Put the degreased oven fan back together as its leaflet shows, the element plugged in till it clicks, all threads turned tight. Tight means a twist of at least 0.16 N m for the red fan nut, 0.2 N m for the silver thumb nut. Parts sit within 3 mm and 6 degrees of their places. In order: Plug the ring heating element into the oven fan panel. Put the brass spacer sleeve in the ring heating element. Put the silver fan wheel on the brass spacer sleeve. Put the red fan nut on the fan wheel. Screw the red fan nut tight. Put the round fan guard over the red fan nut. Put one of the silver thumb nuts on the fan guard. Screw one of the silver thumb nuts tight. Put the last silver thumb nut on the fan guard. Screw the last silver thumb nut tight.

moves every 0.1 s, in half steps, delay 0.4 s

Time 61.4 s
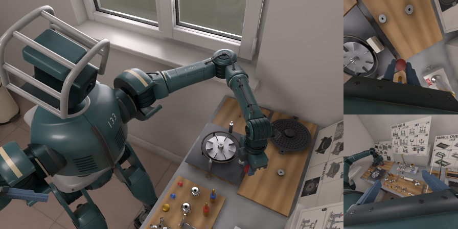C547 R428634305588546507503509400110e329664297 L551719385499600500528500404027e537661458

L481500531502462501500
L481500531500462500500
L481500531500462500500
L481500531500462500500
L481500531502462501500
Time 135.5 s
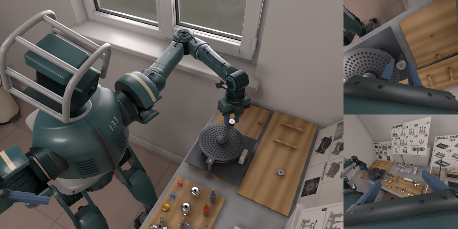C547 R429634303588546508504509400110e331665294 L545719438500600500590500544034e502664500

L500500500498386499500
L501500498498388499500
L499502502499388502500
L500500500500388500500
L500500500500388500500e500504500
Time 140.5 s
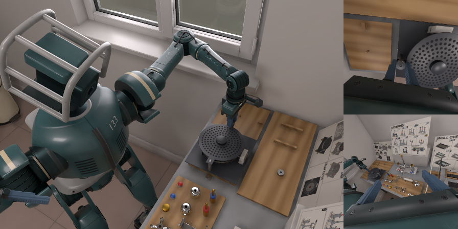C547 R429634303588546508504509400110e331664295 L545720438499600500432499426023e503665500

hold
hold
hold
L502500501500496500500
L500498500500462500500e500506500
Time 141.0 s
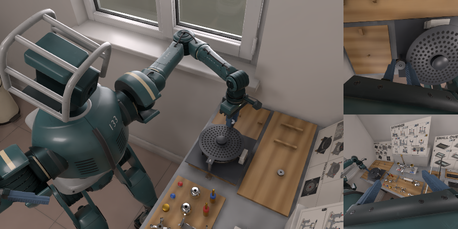C547 R429634303588546508504509400110e331664295 L545720438499600500427499431031e503665500

L500500500500420500500
L500500500500396500500
L502500501500388500500
L500500500500388500500e499500502
L500500500500388500500
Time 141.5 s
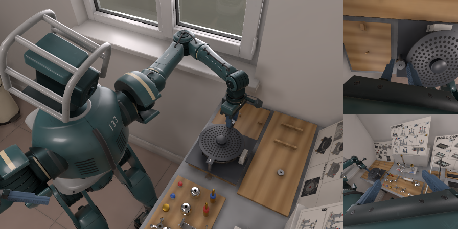C547 R429634303588546508504509401110e331665295 L545720438499600500441499419033e503665500

L500500500500388500500
L500500500500388500500e499500502
L500500500500388500500
L500500500500388500500
L500500500500388500500e501500498
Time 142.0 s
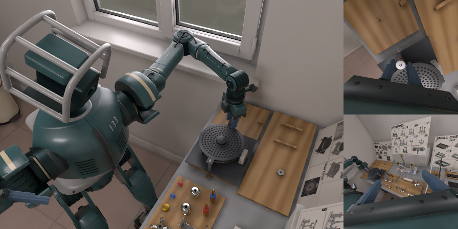C547 R429634303588546508504509400110e331665294 L545720438499600499538500407033e502665500

L500500500500388500500
L500500500500388500500
L500500500500388500500e502502501
L500500500500388500500
L500500500500388500500
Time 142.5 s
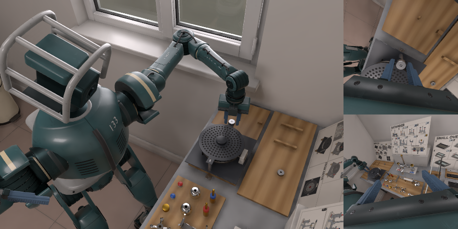C547 R429634303588546508504509401110e331665294 L545720438500600500599500485033e502664500

L499502502499388502500
L500498500500388500500
L500500500500386500500e500502500
L501500498500388500500
L500500500498388499500
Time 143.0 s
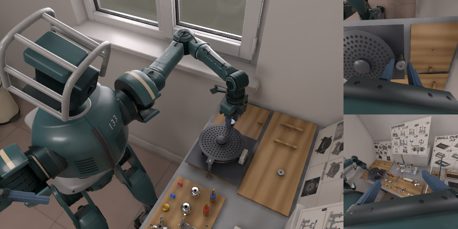C547 R429634303588546508504509400110e330664295 L545720438499600500564500577033e503664500

L500500500500388500500
L500500500500388500500e500500500
L501500498500388500500
L500500500500388500500
L499500502498388499500e497498500
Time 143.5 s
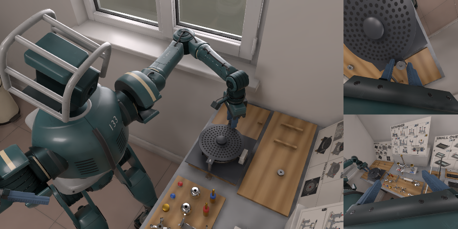C547 R429634303588546508504509401110e331664295 L545720438500600500467500594033e502663500

L500500500498388499500
L500500500500390500500
L500500500500424500500
L498500499500468500500
hold
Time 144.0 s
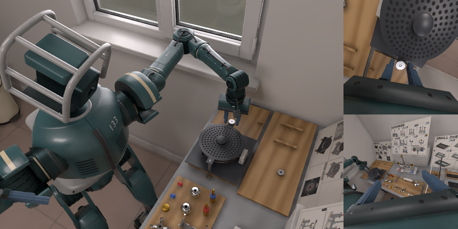C547 R429634303588546508504509400110e331665294 L545720439500600500402500521033e502663500

L500500500500500500481
hold
hold
hold
L498500499500504500500
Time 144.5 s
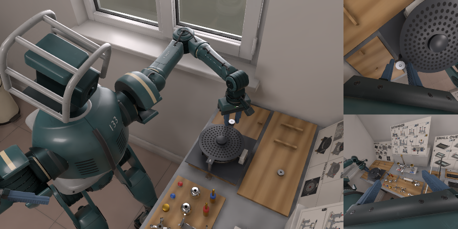C547 R429634303588546508504509400110e331665294 L545720438499600500403499476033e502662500

L498500499500538500500e502510501
L498500499500582500500
L498500499500606500500
L498500499500612500500
L498500499500612500500
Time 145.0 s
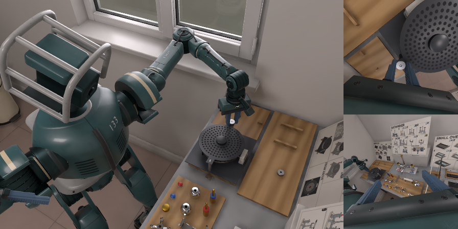C547 R429634303588546508504509400110e331665294 L545720438500600500402500480023e502662500

L498500499500614500500e500506500
L498500499500614500500
L498500499500612500500
L498500499500612500500
L498500499500614500500e501502498
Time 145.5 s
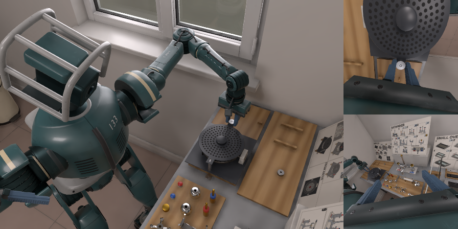C547 R429634303588546508504509400110e330664295 L545720438500600500428500569023e502663500

L498500499500614500500
L498500499500612500500
L498500499501612498500e503508500
L498500499501614498500
L498500499500614500500
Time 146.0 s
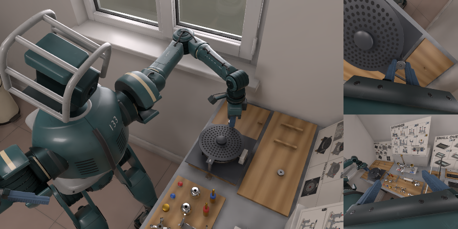C547 R429634303588546508504509401110e331665295 L545720438499600499522501598023e502663500

L498500499500612500500
L498500499500612500500
L498500499500614500500e501506498
L498500499500614500500
L498500499501612498500
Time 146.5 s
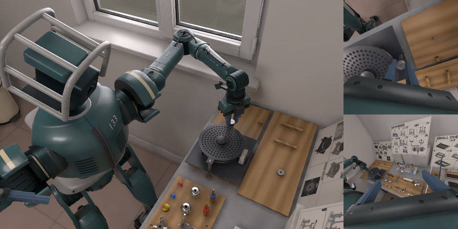C547 R429634303588546508504509400110e330664295 L545720439499600499595501531023e502664500

L498500499501612498500
L498500499500614500500e501502498
L498500499500614500500
L498500499500612500500
L498500499502612501500e503504500
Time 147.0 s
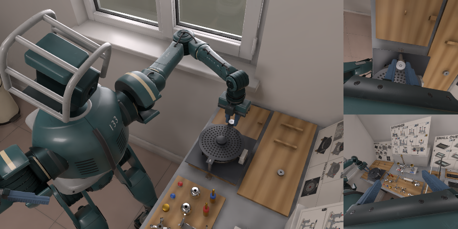C547 R429634303588546508504509401110e331665294 L545720438500600500576500435023e502664500

L498500499502612501500
L498500499500614500500
L498500499500610500500
L498500499500576500500e499504502
L498500499500532500500
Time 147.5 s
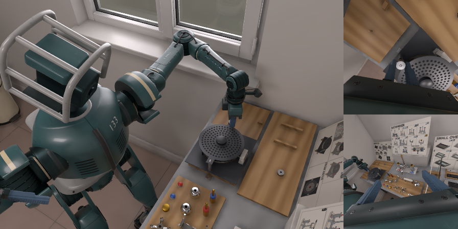C547 R429634303588546508504509400110e331665294 L545720438499600500484500401023e502665500

hold
hold
L498500499500500500510
hold
hold
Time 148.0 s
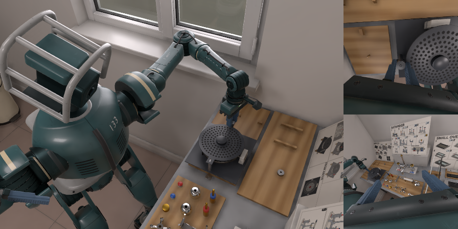C547 R429634303588546508504509401110e331665294 L545720438499600500427499432023e503665500

hold
L502500501500496500500
L500500500500462500500
L500500500500418500500
L500500500500394500500e499500502
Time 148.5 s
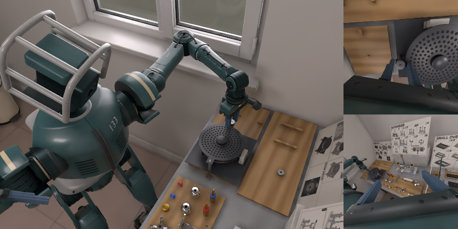C547 R429634303588546508504509400110e331665294 L545720438499600500427499432033e503665500

L500500500500388500500
L500500500500388500500
L500500500500388500500e499500502
L500500500500388500500
L500500500500388500500
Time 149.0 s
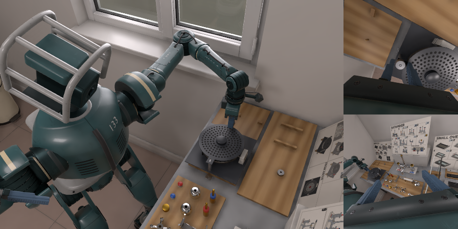C547 R429634303588546508504509401110e331665294 L545720438499600500477500403033e503665500

L500500500500388500500
L499500502500388500500e500500500
L500500500500388500500
L500500500500388500500
L500500500500388500500e500500500
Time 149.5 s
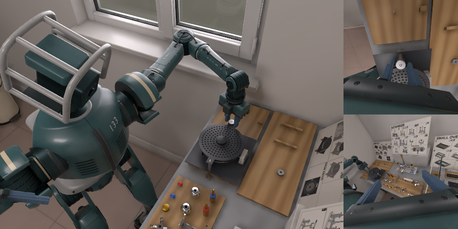C547 R429634303588546508504509400110e331665294 L545720438499600500572500430033e502664500

L500500500500388500500
L500500500500388500500
L500500500500388500500e500500500
L500500500500388500500
L500500500500388500500
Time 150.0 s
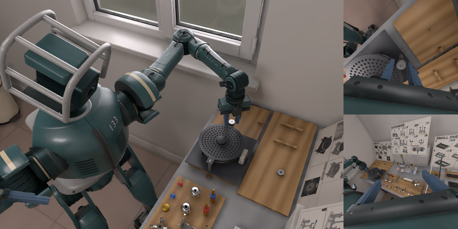C547 R429634303588546508504509401110e331665294 L545720438500600500597500525033e502664500

L500500500500388500500e500504503
L500500500498388499500
L501500498498388499500
L499502502500388500500
L500500500500388500500
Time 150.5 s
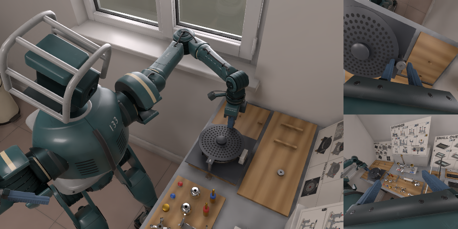C547 R429634303588546508504509400110e331665294 L545720438499600500528500596033e503663500

L500498500500388500500
L500500500499388502500e500502500
L500500500498388499500
L500500500498386499500
L500498500500390500500
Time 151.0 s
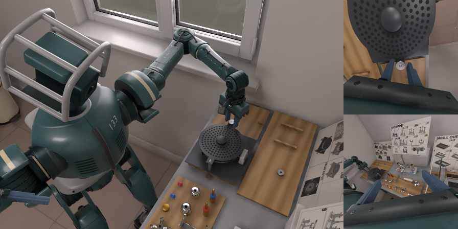C547 R429634303588546508504509400110e330664295 L545720438500600500433500574033e502663500

L500500500500424500500
hold
L500500500500494500500
L500500500500500500467
hold
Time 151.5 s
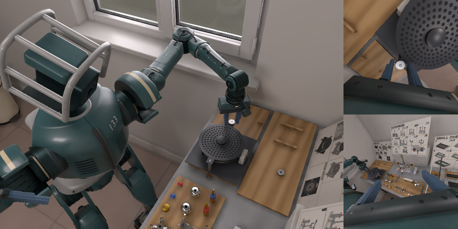C547 R429634303588546508504509400110e331664295 L545720438499600500401499483033e502662500

hold
hold
L498500499500504500500
L498500499502536501500e503508500
L498500499502580501500
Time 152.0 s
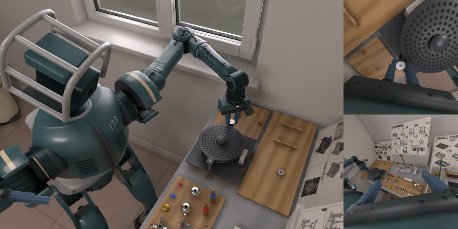C547 R429634303588546508504509400110e331664295 L545720438500600500403500477024e502662500

L498500499500606500500
L498500499500612500500
L498500499500612500500e500504500
L498500499500612500500
L498500499502610501500
